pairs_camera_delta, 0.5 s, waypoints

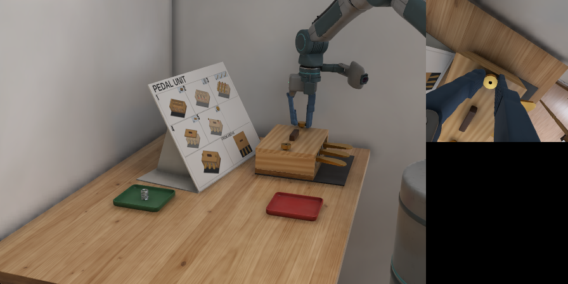R 285 -58 1770, -2 95 30, 99 5 -10, 24. Base. Camera 561, 2 -95 -30

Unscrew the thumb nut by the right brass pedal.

position x=+1 y=+0 z=-1 rotation rx=+0.0 ry=-9.8 rz=-3.5 grip=+12 | base forward=+0 left=+0 turn_left=+0.0
